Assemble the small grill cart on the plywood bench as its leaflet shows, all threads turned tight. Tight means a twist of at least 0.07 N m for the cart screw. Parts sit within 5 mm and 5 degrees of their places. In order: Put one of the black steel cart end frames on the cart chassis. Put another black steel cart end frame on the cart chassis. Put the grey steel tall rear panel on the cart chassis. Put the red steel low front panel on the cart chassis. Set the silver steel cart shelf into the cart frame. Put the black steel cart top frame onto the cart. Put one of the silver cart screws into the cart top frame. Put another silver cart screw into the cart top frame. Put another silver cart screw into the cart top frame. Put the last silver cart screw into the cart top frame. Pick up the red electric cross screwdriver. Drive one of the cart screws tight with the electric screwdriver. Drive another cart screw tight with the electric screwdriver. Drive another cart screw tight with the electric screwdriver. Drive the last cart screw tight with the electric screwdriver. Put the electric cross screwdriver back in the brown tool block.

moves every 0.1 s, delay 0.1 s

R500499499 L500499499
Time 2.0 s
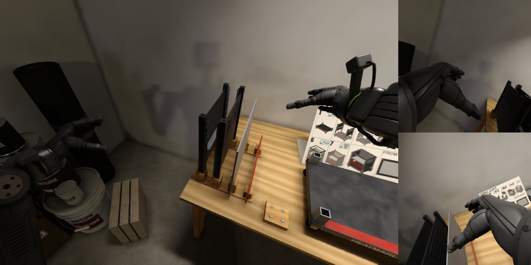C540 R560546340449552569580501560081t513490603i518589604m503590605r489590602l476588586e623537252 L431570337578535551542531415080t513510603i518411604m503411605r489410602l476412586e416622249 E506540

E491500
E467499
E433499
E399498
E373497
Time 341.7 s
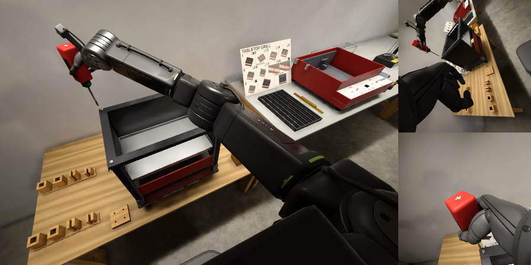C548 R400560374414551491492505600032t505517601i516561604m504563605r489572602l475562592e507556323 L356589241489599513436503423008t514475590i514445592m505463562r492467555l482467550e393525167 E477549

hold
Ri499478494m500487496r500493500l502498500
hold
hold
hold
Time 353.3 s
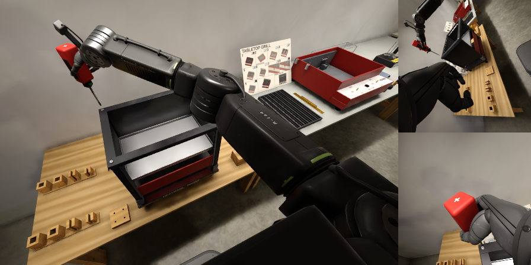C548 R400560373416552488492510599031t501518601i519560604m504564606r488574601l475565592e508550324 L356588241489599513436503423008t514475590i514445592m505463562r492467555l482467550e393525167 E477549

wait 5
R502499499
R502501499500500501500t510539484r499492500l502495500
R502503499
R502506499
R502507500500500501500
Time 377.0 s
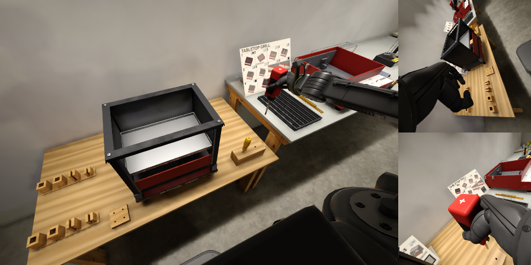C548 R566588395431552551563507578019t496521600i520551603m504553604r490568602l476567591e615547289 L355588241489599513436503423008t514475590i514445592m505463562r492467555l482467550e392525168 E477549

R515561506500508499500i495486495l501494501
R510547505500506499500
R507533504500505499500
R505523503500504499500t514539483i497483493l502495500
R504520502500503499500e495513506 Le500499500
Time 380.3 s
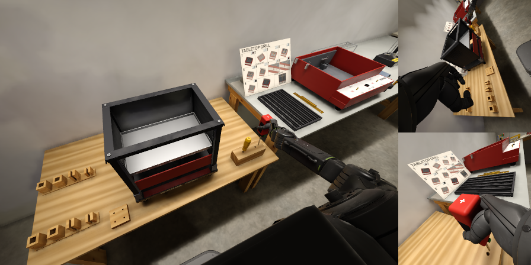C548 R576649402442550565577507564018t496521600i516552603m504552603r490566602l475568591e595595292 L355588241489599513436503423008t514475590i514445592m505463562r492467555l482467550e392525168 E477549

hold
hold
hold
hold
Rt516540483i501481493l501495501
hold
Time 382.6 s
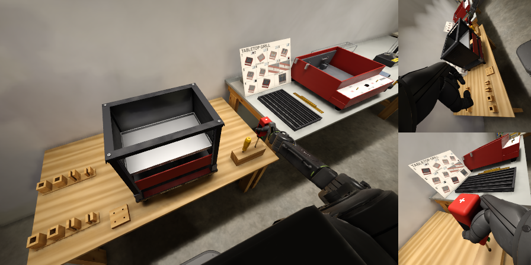C548 R575652401441547566577508564018t497521601i518551602m505553603r491566602l476568591e591601289 L355588241489599513436503423008t514475590i514445592m505463562r492467555l482467550e392525168 E477549

R501505499i501481494l502496500
R501505499
R501505499
Rt512540481
R501504500
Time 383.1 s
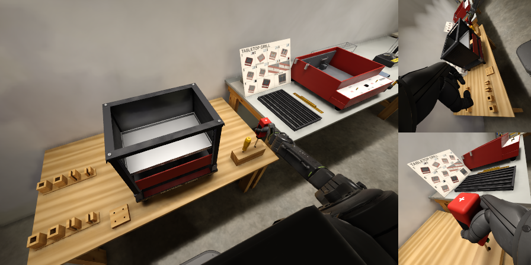C548 R575653401441547566577508564018t500521601i522551603m505552603r491566602l477567591e589602290 L355588241489598513436503423008t514475590i514445592m505463562r492467555l482467550e392525168 E477549

hold
hold
hold
hold
hold
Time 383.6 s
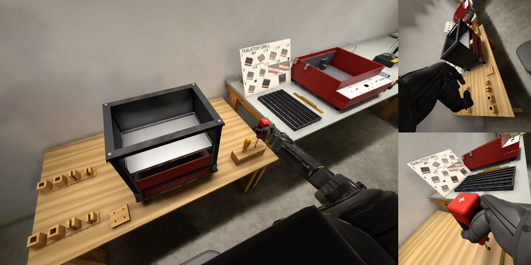C548 R575653401441547566577508564018t500521601i522551603m505552603r492566602l477567591e590602290 L355588241489598513436503423008t514475590i514445592m505463562r492467555l482467550e392525168 E477549

hold
hold
R500504498
R500511498501500500500
R500517499
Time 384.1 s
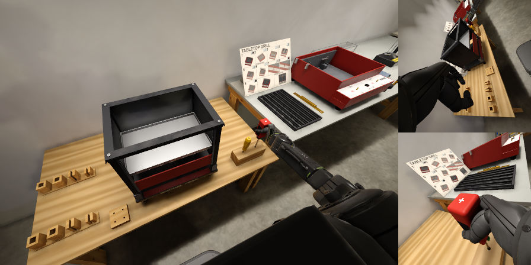C548 R575655401441547566577508564017t498522601i522551603m505553603r491567602l477568591e588603289 L355588241489599513436503423008t514475590i514445592m505463562r492467555l482467550e392525168 E477549

R500520500t513539482i495482492
R500520500
R501520499
R501518499
R500517499
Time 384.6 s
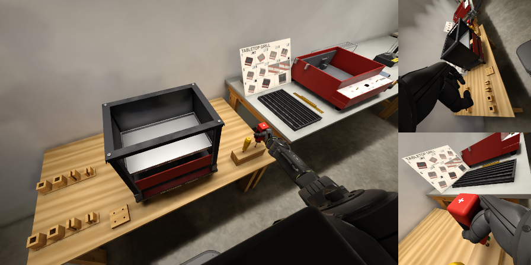C548 R575663401441546566577508564017t498522601i523549602m505552603r491566602l477568591e580608291 L355588241489599513436503423008t514475590i514445592m505463562r492467555l482467550e392525168 E477549

R500513499
R500510499
hold
Rt515539482i494483493
hold
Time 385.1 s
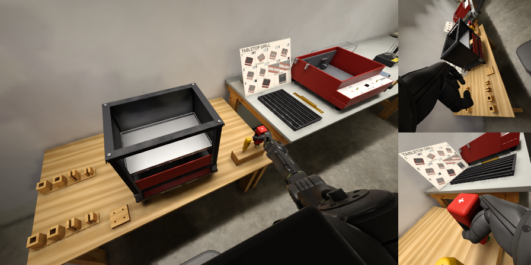C548 R575668401441546566577508564017t498522601i523549602m505552603r491567602l477569591e574610294 L355588241489599513436503423008t514475590i514445592m505463562r492467555l482467550e392525168 E477549

hold
R500500499i499483494r500494500
hold
hold
hold
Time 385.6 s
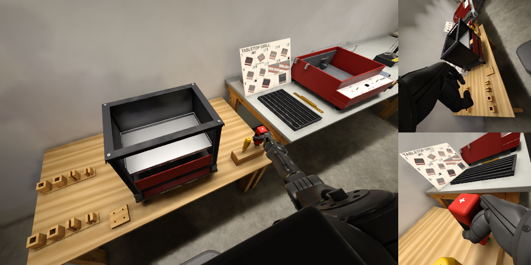C548 R575668401441546566577507564018t497522600i518552603m505552603r491566602l476568591e573610293 L355588241489599513436503423008t514475590i514445592m505463562r492467555l482467550e392525167 E477549

Rt508521494i499490497m500497498r500497500l501497500
Rt499500500i499500500m500499500r499500500l499500500
Rt500499500i500501500m500501500r500501500l500501500
Rt500499500i500501500m500502500r500502500l500502500
Rt501499500i500501500m500502500r500502500
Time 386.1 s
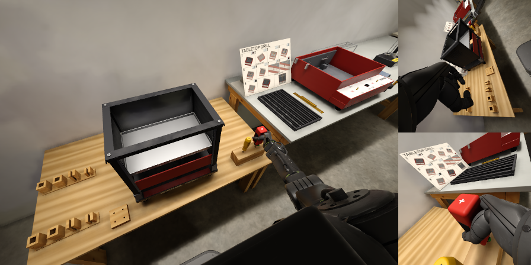C548 R575668401441546566577507564022t496519600i518554603m505554604r491567603l475570591e573610293 L355588241489599513436503423008t514475590i514445592m505463562r492467555l482467550e392525168 E477549

R501500499t501499500i500502500m500502500r500503500l500503500
Rt507492502i499510501m500511501r500508500l500508499
Rt512485503i499520501m499518501r499513500l501507499
Rt514479502i498527500m499521501r499514499l501509497
Rt510482502i499522501m499519501r499512499l501508496
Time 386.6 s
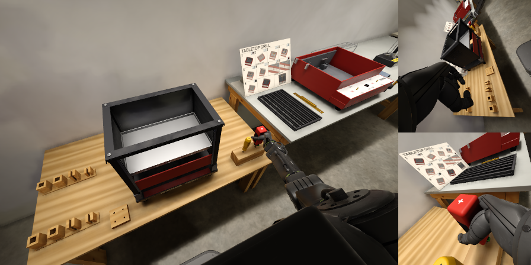C548 R575668401441546566577507564047t505509603i518569605m505568605r490578603l476578590e573610294 L355588241489599513436503423008t514475590i514445592m505463562r492467555l482467550e392525168 E477549

Ri500510501m499513501r500508500
Ri501502500r500506500
Rl500501500
Rr499500500l500498501
Ri500503499r500498500l500497502
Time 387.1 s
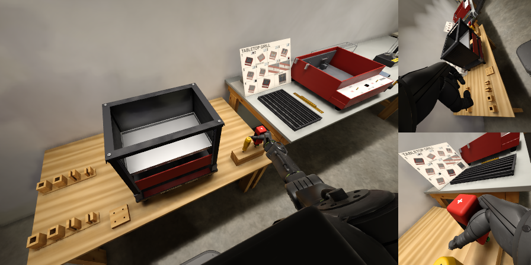C548 R575669401441546566577507564076t512494604i518581607m503584606r490590602l477586587e573610294 L355588241489599513436503423008t514475590i514445592m505463562r492467555l482467550e392525168 E477549

Rr500496500l500498501
Rl500499501
Rr500498500l500501500
hold
hold
R507494493
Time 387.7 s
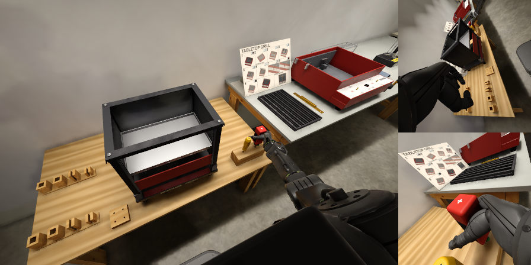C548 R575669401441546566577507564076t512494604i518581607m503584606r490586602l477584588e573610294 L355588241489599513436503423008t514475590i514445592m505463562r492467555l482467550e392525168 E477549

R514489485
R520485478
R522482474
R525477470
R527472466
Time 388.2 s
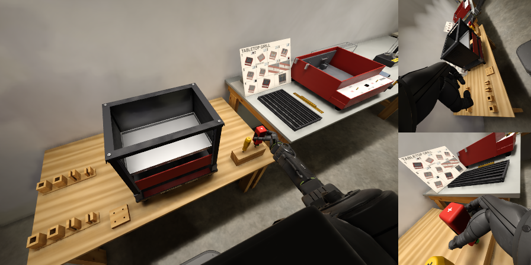C548 R581664394441546566577507563076t512494604i518581607m503584606r490586602l477584588e582609286 L355588241489599513436503423008t514475590i514445592m505463562r492467555l482467550e392525168 E477549

R531465461
R533459458
R534455456
R533454457
R529458462
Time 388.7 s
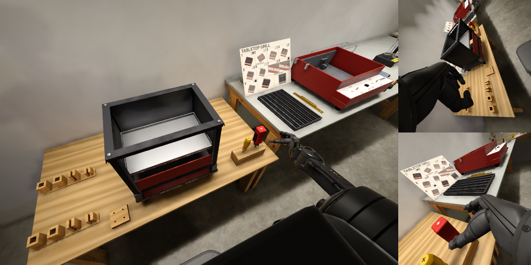C548 R593650379441547566577508563076t512494604i518581607m503584606r490586602l477584588e601599269 L355588241489599513436503423008t514475590i514445592m505463562r492467555l482467550e392525168 E477549

R524465469
R516476480
R509487489
hold
hold
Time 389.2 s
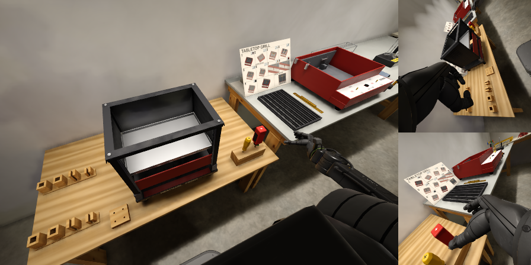C548 R601639369441547566577508564076t512494604i518581607m503584606r490586602l477584588e611588258 L355588241489598513436503423008t514475590i514445592m505463562r492467555l482467550e392525168 E477549

hold
R501500500
hold
hold
hold
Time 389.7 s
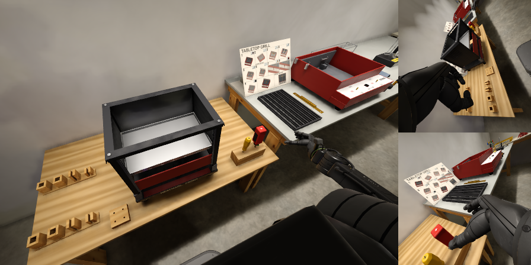C548 R601638369441546566577507564076t512494604i518581607m503584606r490586602l477584588e611588257 L355588241489598513436503423008t514475590i514445592m505463562r492467555l482467550e392525168 E477549

hold
hold
hold
hold
hold
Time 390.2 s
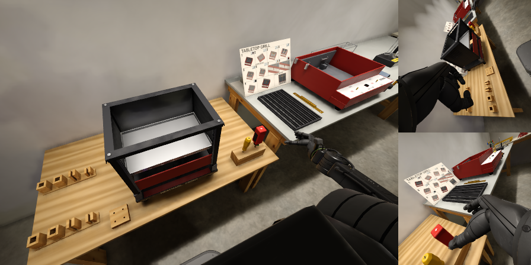C548 R601638369441546566577507564076t512494604i518581607m503584606r490586602l477584588e611588257 L355588241489598513436503423008t514475590i514445592m505463562r492467555l482467550e392525168 E477549

done
